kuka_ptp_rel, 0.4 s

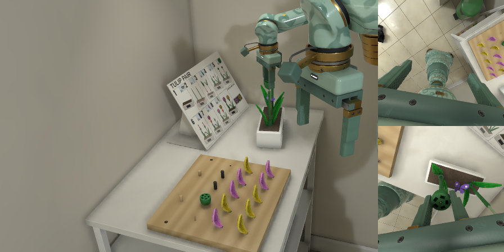R joints 77 123 -88 103 -112 93 -43, 151 -642 248, -2 1 -100, -8 -100 -1, 33. L joints 131 17 -107 83 162 -110 97, 446 64 471, 0 0 -100, 0 -100 0, 110. Torso joints 448. Base. Camera 826 552 817, -25 -85 -47, -94 33 -10

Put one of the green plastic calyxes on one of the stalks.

R: PTP_REL {A1 0.40, A2 -0.32, A3 -1.65, A4 -0.08, A5 0.13, A6 -1.62, A7 0.78}
R: GRIP(29.8)
